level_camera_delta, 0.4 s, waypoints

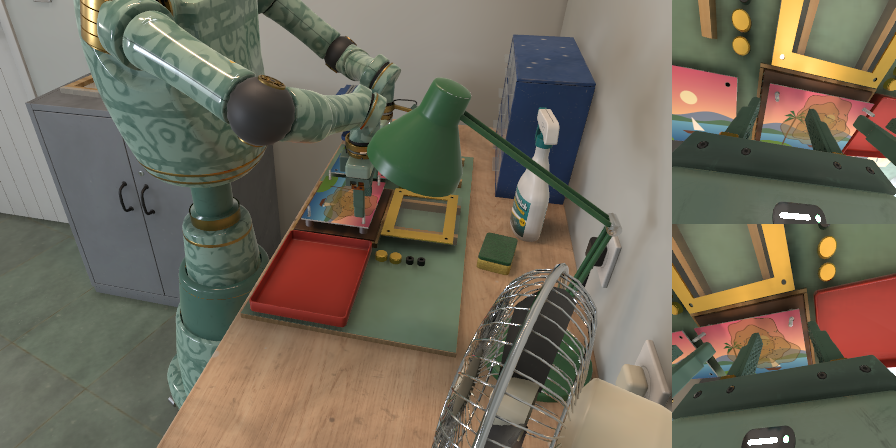R 50 553 914, 2 99 10, -25 10 -96, 64. L 88 553 1066, -2 99 -11, -26 -11 -96, 64. Base. Camera 1534, -1 56 83, 100 1 0

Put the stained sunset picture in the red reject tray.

R447499518505500500500 L446501511496500502500
